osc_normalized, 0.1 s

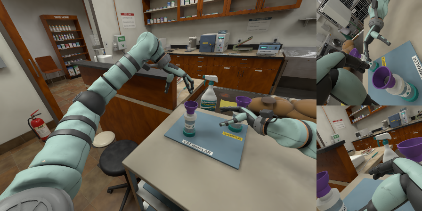R 607 100 139, -16 91 -38, 98 20 7, 81, tips 13 -9 103, 18 87 105, 3 87 105. L 565 272 229, 4 -4 -100, -39 92 -5, 81, tips 13 11 103, 18 -88 105, 4 -90 105. Base. Camera 137 54 449, 69 52 -51, 57 -82 -7

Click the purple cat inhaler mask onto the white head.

[0.000, 0.000, 0.000, 0.000, 0.000, 0.000, -1.00, 0.000, 0.000, 0.000, 0.000, 0.000, 0.000, 0.000, 0.000, 0.000, -0.016, 0.034, 0.022, 0.000, 0.000, 0.000, -1.00, 0.000, 0.000, 0.000, 0.000, 0.000, 0.000, 0.000, 0.000, 0.000, 0.000, 0.000, 0.000]
